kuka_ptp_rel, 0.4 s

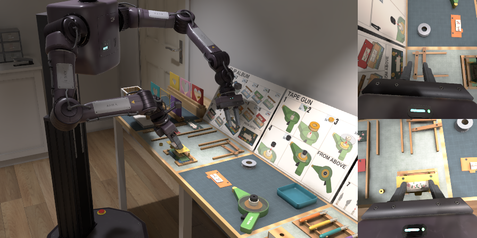R joints 21 38 -52 108 -46 -45 -116, 435 -41 68, 35 35 -87, 71 -71 0, 59. L joints 86 33 -117 73 -31 8 -95, 639 128 112, 32 -39 -86, -77 -64 0, 28. Torso joints 820. Camera 899 -1435 771, -29 88 -38, 95 31 0

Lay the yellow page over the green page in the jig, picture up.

R: PTP_REL {A1 1.15, A2 -2.13, A3 -0.75, A4 -2.54, A5 0.51, A6 -0.20, A7 -0.86}
R: GRIP(56.5)
